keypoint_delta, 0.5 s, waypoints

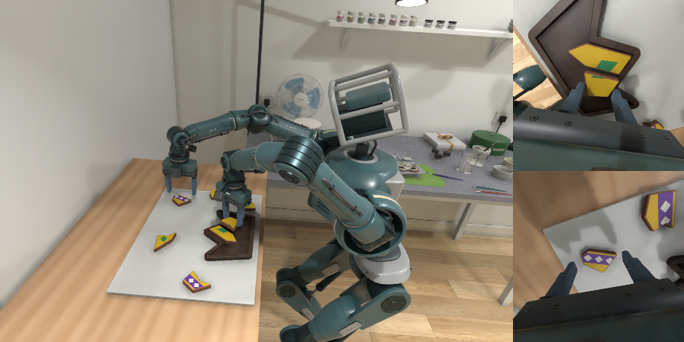R -235 640 974, 0 100 0, 99 0 -13, 82. L -40 637 820, 0 100 0, -77 0 64, 49. Base. Camera 695, 3 49 87, 100 -6 0

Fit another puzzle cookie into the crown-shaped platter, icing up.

R500519499 L499513499504500498497500503 B500500500
